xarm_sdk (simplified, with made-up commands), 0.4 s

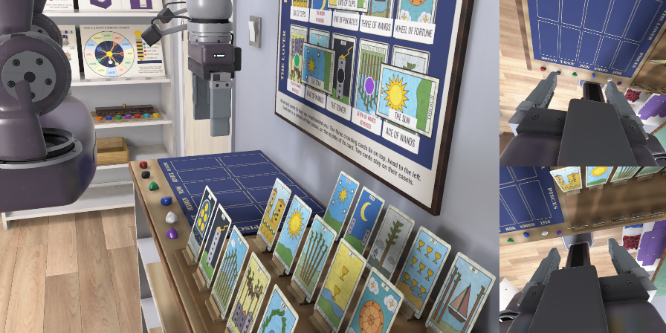R 326 -128 272, 0 0 -100, 0 -100 0, 94. L 410 224 279, 0 0 -100, 0 -100 0, 94. Base. Camera 109 -901 481, 33 88 -34, 94 -34 2
right.set_servo_cartesian([326.2, -128.0, 271.9, 180.0, 0.1, 0.0])
right.set_gripper_position(850)
left.set_servo_cartesian([409.7, 223.9, 278.9, 180.0, 0.1, 0.0])
left.set_gripper_position(850)
base.move(0.0, 0.0, 0.0)

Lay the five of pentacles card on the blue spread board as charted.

right.set_servo_cartesian([327.6, -125.7, 263.2, 179.9, 0.4, 0.0])
right.set_gripper_position(727)
left.set_servo_cartesian([414.1, 199.1, 271.8, 174.5, 0.0, 13.3])
left.set_gripper_position(768)
base.move(0.2, -0.1, 0.0)
